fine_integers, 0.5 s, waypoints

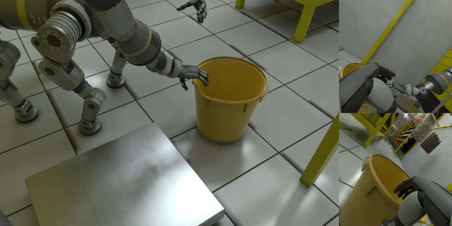R 576 -68 253, 27 14 -95, 84 44 31, 58, tips 13 5 104, 18 77 106, 3 75 105, -10 76 102, -23 79 90. L 504 156 421, -47 -87 -12, -87 48 -9, 81, tips 13 10 103, 18 -89 104, 3 -89 105, -11 -90 102, -24 -88 86. Camera 673 -907 941, -16 69 -71, 97 23 1
57595,-6781,25290,15234,25276,3971,5832,1271,532,10435,1759,7729,10565,346,7520,10523,-1038,7566,10220,-2334,7874,9023,50366,15634,42058,8366,-15635,8618,8060,1261,1030,10331,1774,-8899,10427,333,-8948,10526,-1056,-9014,10208,-2366,-8785,8576

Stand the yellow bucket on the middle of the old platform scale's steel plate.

57857,-6624,22927,15118,25364,4021,4234,1273,1389,10436,1756,6979,10563,349,6557,10526,-1034,6595,10220,-2321,6813,9152,50351,15654,42067,8366,-15633,8622,8060,1260,1028,10332,1775,-8898,10428,333,-8947,10526,-1057,-9014,10208,-2366,-8784,8576
